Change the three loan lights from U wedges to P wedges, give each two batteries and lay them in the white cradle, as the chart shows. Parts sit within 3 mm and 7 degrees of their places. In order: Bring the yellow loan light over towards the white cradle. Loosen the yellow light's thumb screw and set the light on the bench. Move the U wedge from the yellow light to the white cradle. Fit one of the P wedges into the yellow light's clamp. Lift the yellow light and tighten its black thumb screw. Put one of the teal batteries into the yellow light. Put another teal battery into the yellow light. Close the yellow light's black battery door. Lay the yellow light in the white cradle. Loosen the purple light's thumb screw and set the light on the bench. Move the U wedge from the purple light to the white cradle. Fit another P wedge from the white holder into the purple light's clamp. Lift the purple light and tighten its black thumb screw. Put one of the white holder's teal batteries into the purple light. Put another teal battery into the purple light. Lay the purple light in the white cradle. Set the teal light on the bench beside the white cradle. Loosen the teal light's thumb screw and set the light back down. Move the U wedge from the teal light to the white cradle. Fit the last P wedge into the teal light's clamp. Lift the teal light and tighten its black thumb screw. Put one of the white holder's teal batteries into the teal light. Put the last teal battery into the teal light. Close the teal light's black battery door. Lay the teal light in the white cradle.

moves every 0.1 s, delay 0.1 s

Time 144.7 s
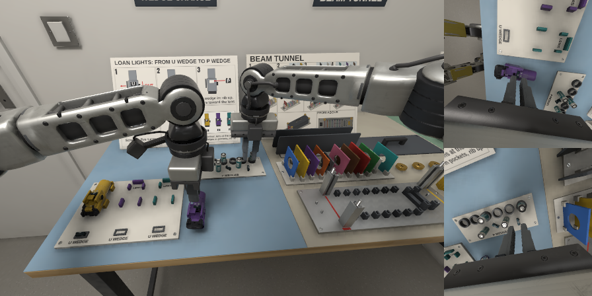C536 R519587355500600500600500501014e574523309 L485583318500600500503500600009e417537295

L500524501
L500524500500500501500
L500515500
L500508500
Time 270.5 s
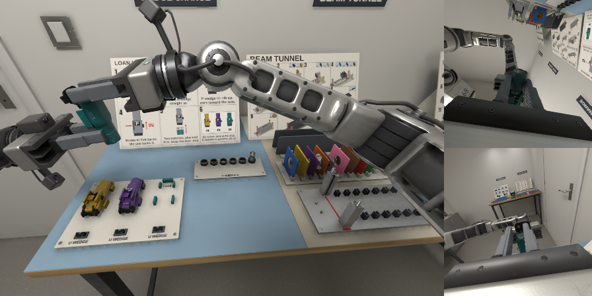C536 R444526322401514491491501600022e565541311 L449544324599487510490500600028e379562249

R502489500501500492500
R506481501502500485500
R519482503502500477500
R533491507502500471500
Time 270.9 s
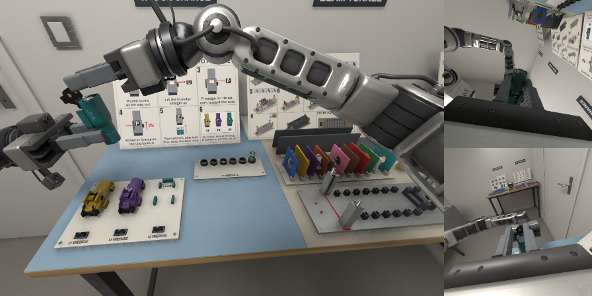C536 R446521322405529491491501600022e565532311 L449544324599487510490500600028e379562249

R541507515503500473500
R541525520502499478503
R540535524501500481500e514496496
R539536524502500482500e511496497
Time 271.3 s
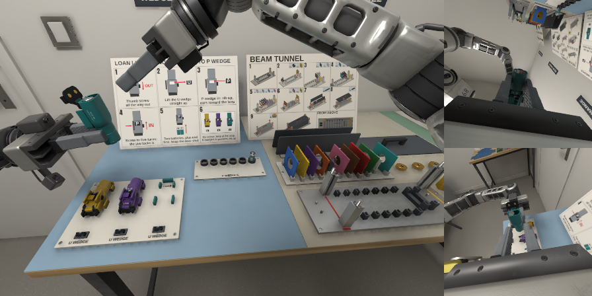C536 R465528330423564492491501600025e570518308 L449544324599487510490500600028e379562249

R539535524502500483500
R539535524502500483500
R540535524502500482500
R540534523502500482500
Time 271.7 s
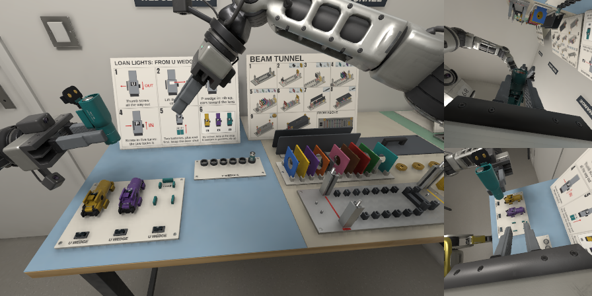C536 R480542339439579494491501600025e573518308 L449544324599487510490500600028e379562249

R540534524501500483500
R540534524501500483500
R539534523502500482500
R539534523502500482500
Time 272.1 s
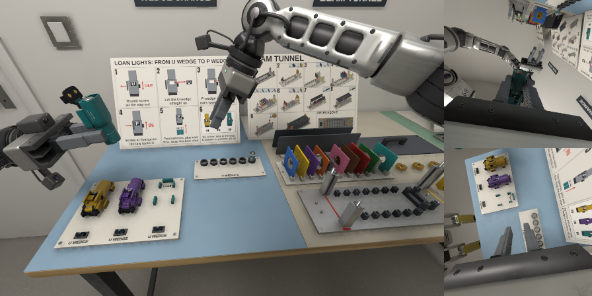C536 R499558350464593496491501600025e574520308 L449544324599487510490500600028e379562249

R540533524502500482500
R541533524502500483500
R540533523502500483500
R537532522502500484500
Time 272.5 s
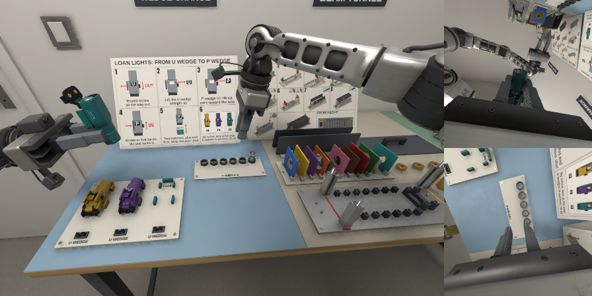C536 R514570359486599498491501600025e573521309 L449544324599487510490500600028e379562249

R525529515501500489500
R512526507501501494500
R504516502
hold
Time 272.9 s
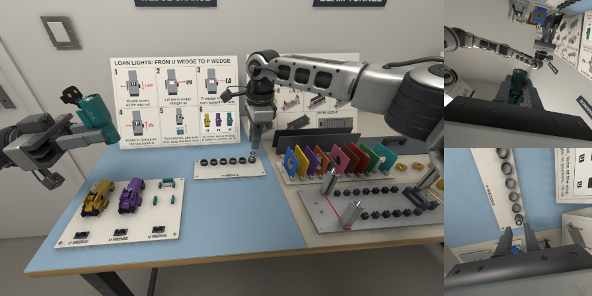C536 R523583364500600500492501600025e570526310 L449544324599487510490500600028e379562249

hold
hold
R499511501
R499521501
R500523500
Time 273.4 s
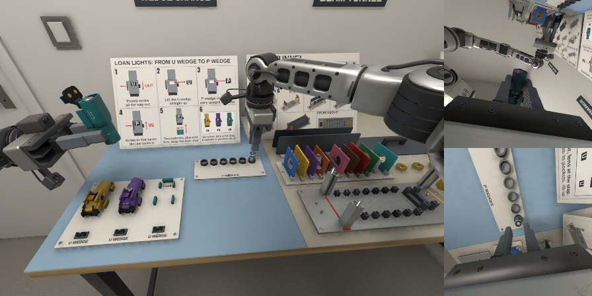C536 R523586365500600500492500600025e570528310 L449544324599487510490500600028e379562249

R500517500
R500510500
hold
hold
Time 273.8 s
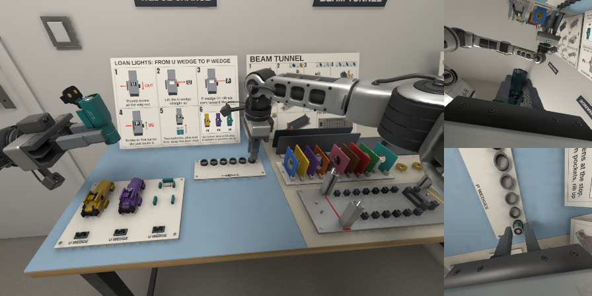C536 R523592365500600500492500600025e570530310 L449544324599487510490500600028e379562249

R500499500500500500489
hold
hold
hold
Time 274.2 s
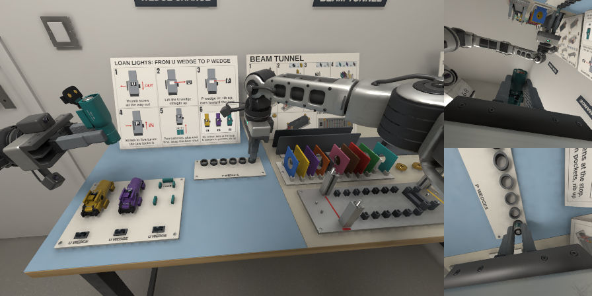C536 R523592365500600500492500600015e570530310 L449544324599487510490500600028e379562249

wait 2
R500487500e499490500
R497475498
R483475488500499503500
R467486477499499506500
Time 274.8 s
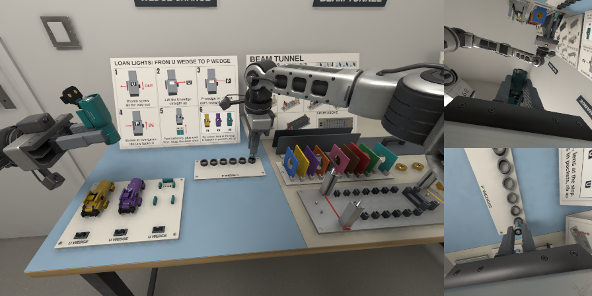C536 R522585364499600500492500600015e570527310 L449544324599487510490500600028e379562249

R458494472499500507500
R454499469499501508500
R453502468499500508500
R453502468499500508500
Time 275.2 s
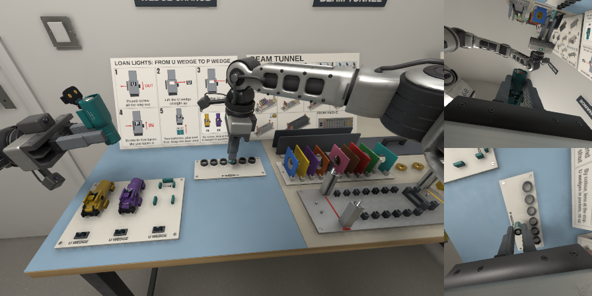C536 R501583350487599499492500600015e568526310 L449544324599487510490500600028e379562249

R453501469499500508500
R455501470499500508500
R464501475499500507500
R473501481500500505500
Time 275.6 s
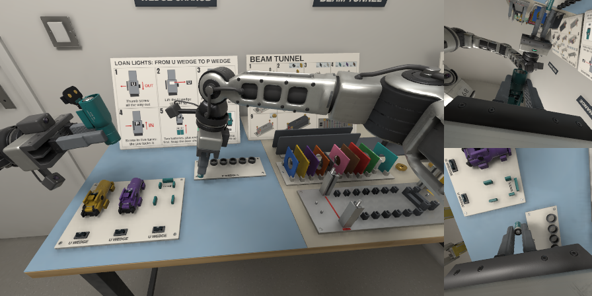C536 R483584338477597498492501600015e562528311 L449544324599487510490500600028e379562249

R485500490500500503500
R495500497
hold
hold
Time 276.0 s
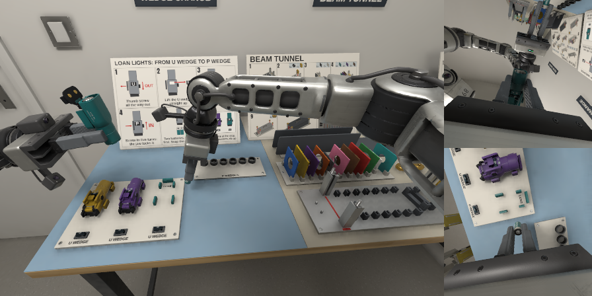C536 R479584335474597498492500600015e561528311 L449544324599487510490500600028e379562249

hold
hold
R505509500499500508500
R509518501499500515500e534520496
R511521501499500518500e538525493
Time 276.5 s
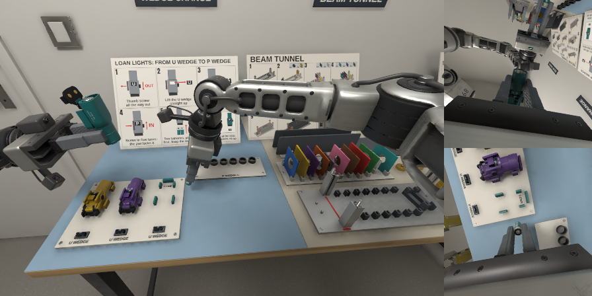C536 R481588335464593497492500600015e568533311 L449544324599487510490500600028e379562249

R510518501499500516500e532523492
R509514500499500508500
R509511501500500499500
R509508500500500492500
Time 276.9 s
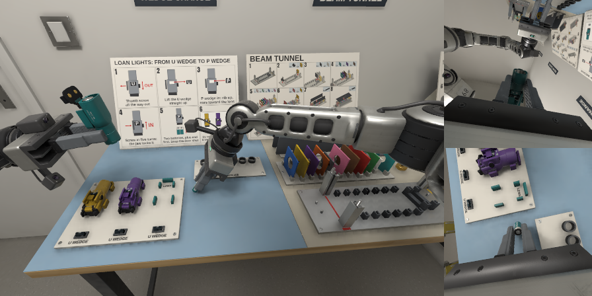C536 R485593336452588496492500600016e577539308 L449544324599487510490500600028e379562249

R511510501501500487500
R510512501501500482500
R509511501501500479500
R507508500502500478500
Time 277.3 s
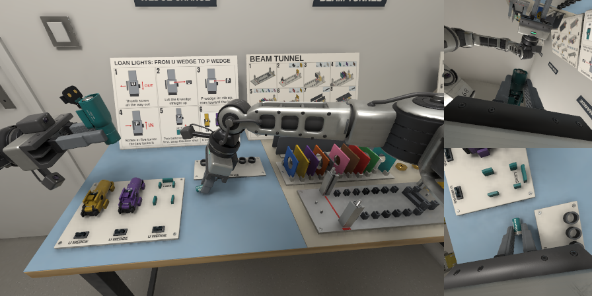C536 R488597336470595497492501600016e573536310 L449544324599487510490500600028e379562249

R505506500502500479500
R503504500502500483500
R502503500501500488506
R502503500500500493500
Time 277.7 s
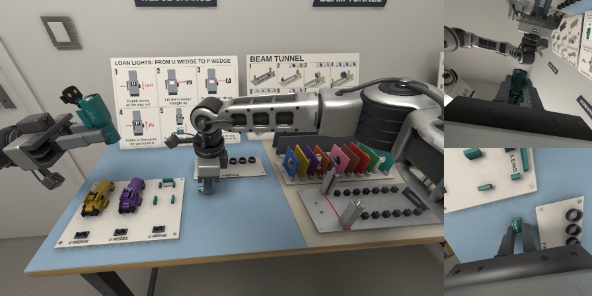C536 R490598336496600500492500600016e560531312 L449544324599487510490500600028e379562249

hold
hold
R499500500
R494500500
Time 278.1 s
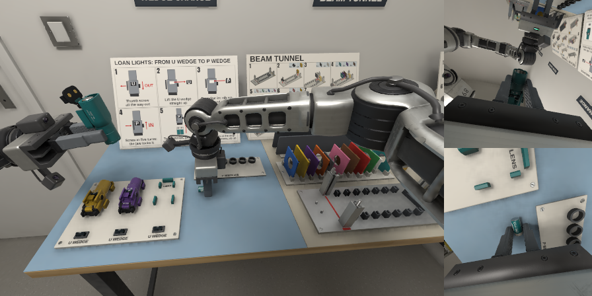C536 R490599336500600499492501600022e557530312 L449544324599487510490500600028e379562249

R489499499
R486499499
R487500499
R492502499
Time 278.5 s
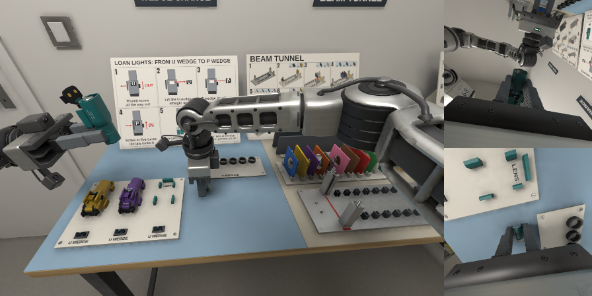C536 R485599335500600499492501600022e552531312 L449544324599487510490500600028e379562249

hold
R499502500
R499502500500500500478
hold
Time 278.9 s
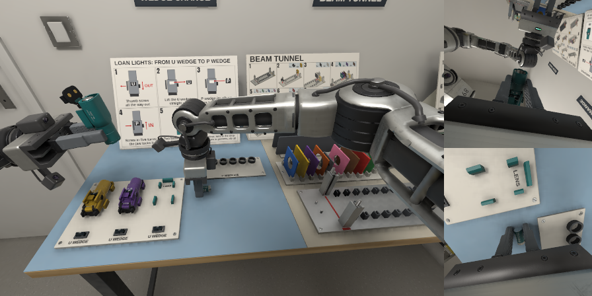C536 R485599336500600499492501600015e551531312 L449544324599487510490500600028e379562249

R500502500
hold
R500500500
R500487500
R499471499500500501500
R493458495500500506500
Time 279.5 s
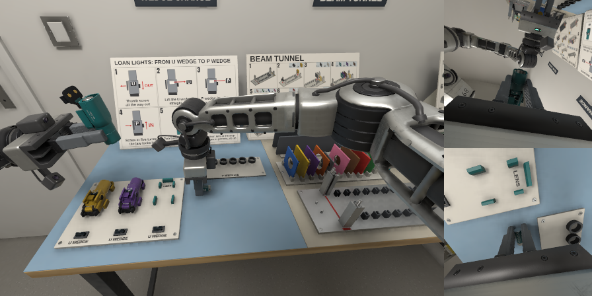C536 R485595335500600499492501600015e552528311 L449544324599487510490500600028e379562249

R487452491499500511500
R481450487498499516500
R477451483498499519500
R475452482498500521500
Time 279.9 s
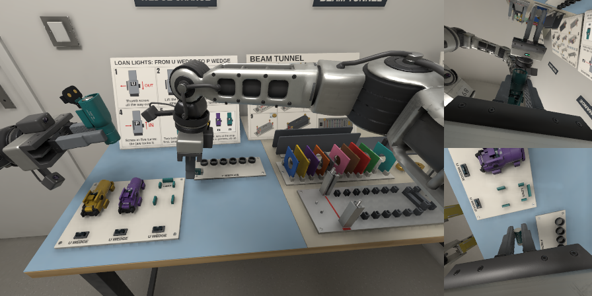C536 R478575331482598498491500600015e558522311 L449544324599487510490500600028e379562249

R474451482498500522500
R474450482498500522500e512494498
R475450482498499522500e510494498
R475450482497499522500e509496498
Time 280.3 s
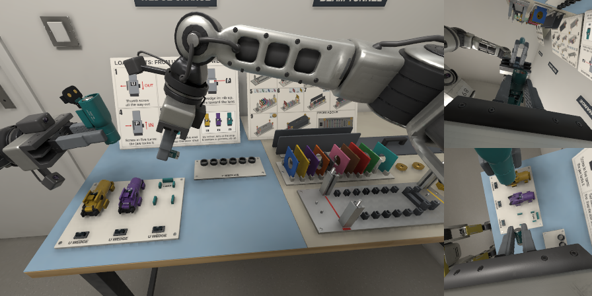C536 R469557324456590496491500600015e562520310 L449544324599487510490500600028e379562249

R475451482497499522500e505499499
R476450482498500522500
R476450482498500522500
R474451483498500521500
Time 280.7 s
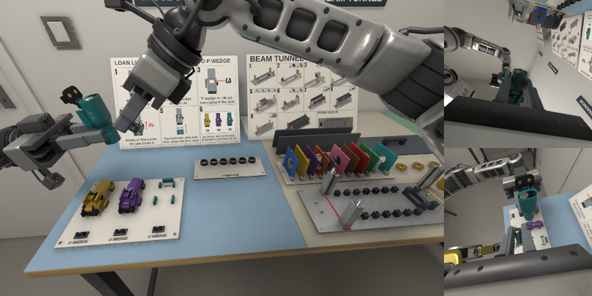C536 R457532316427568493490500600015e565518309 L449544324599487510490500600028e379562249

R473458485498499519500
R474479494499499512500
R478500502499500506500
R486507504
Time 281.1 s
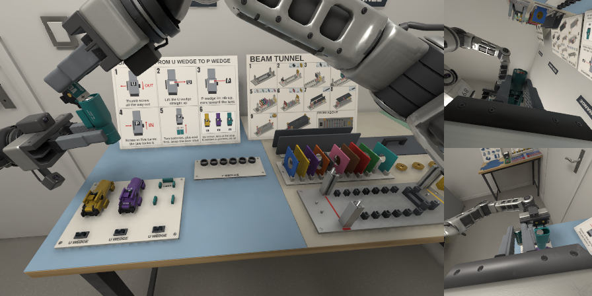C536 R447519311414550491489500599015e561519310 L449544324599487510490500600028e379562249

hold
hold
hold
R500500500
hold
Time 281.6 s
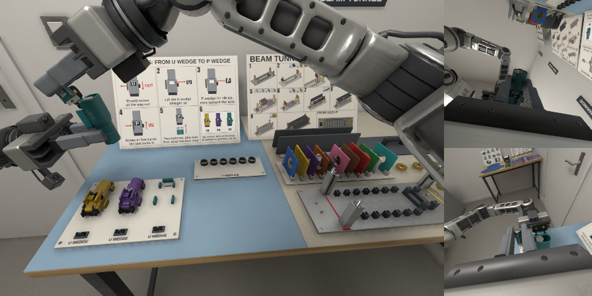C536 R444520312413549491490501599015e558520310 L449544324599487510490500600028e379562249

hold
R498501510500500499500
R496501520
R495501526500501499500
R495502525
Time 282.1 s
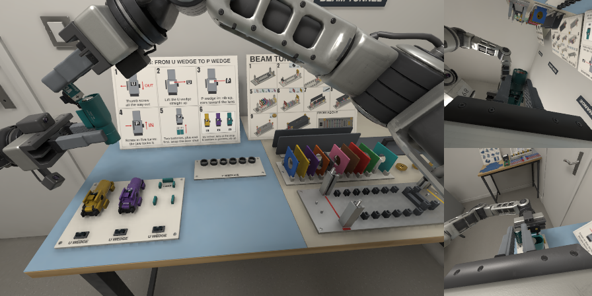C536 R442521319414550491490501600015e555521311 L449544324599487510490500600028e379562249

R496502521
R498502516
R499503508
R500505502
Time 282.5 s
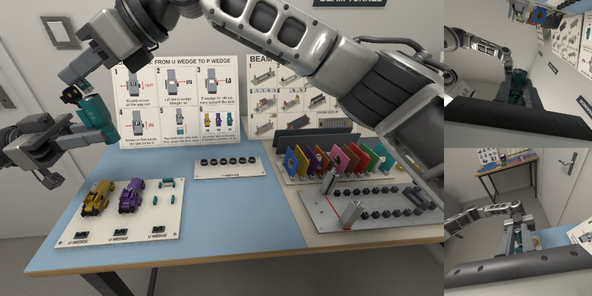C536 R441522326414550492491501600015e552522311 L449544324599487510490500600028e379562249

R500505500
R499503500
R498501500500500501500
R497501499499500503500
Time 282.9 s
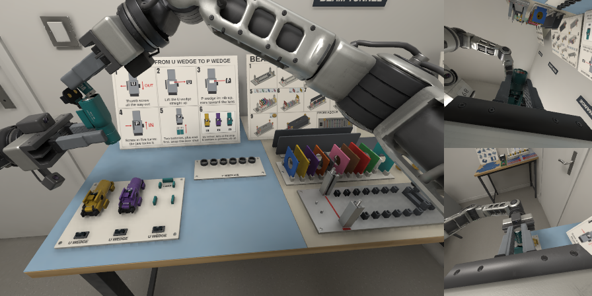C536 R441523326414550492491500600015e552523311 L449544324599487510490500600028e379562249

R500500500499500509500 L500499500
R502500500498500515500
R504500500498500517500
R504500500499500517500
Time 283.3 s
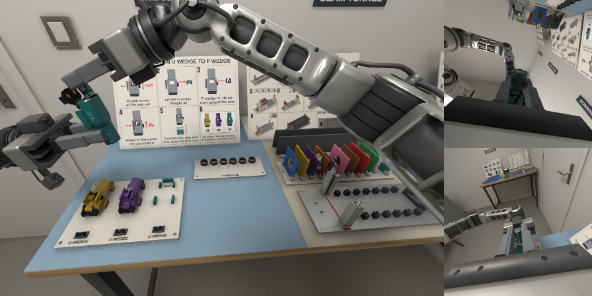C536 R441523326406533491491501600015e557532312 L448544324599487510490500600028e379562249

R504501500499500515500
R504503501499500512500
R503502501499500507500
R502502500
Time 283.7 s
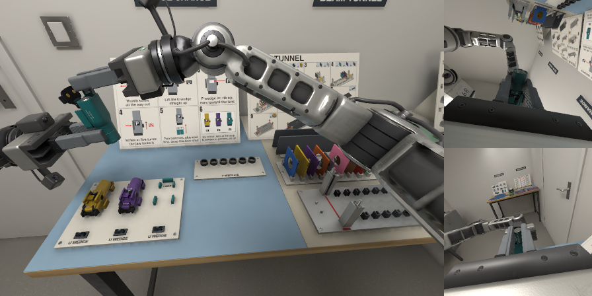C536 R443524326402516491491501600015e560543311 L449544324599487510490500600028e379562249

hold
hold
hold
R499503500500500499500
R499505500500499497500
